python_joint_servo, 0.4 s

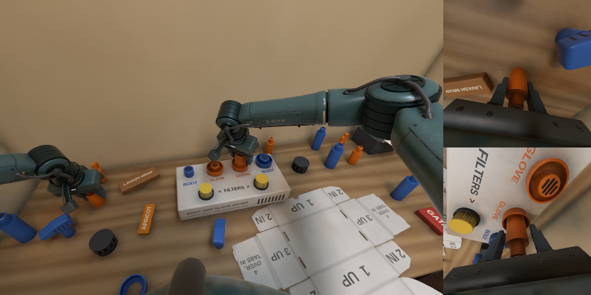R joints 93 22 -110 84 -106 78 -72, 557 -142 101, 26 -26 -93, 67 74 -2, 51. L joints 95 54 -124 93 -102 50 -131, 518 329 37, 26 2 -96, -6 100 0, 36. Torso joints 364. Base. Head -8 41. Camera 113 -12 540, 75 -11 -66, -14 -99 0
right.servo_j([1.620, 0.382, -1.916, 1.457, -1.852, 1.367, -1.255])
right.gripper.move(0.051)
left.servo_j([1.661, 0.946, -2.160, 1.631, -1.776, 0.865, -2.288])
left.gripper.move(0.036)
torso.move(0.364)
base.move(0.000, 0.000, 0.000)
head.move(-0.141, 0.714)

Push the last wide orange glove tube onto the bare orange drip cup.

right.servo_j([1.652, 0.395, -1.897, 1.482, -1.828, 1.392, -1.259])
left.servo_j([1.703, 0.951, -2.142, 1.667, -1.759, 0.916, -2.286])
left.gripper.move(0.030)
head.move(-0.141, 0.713)
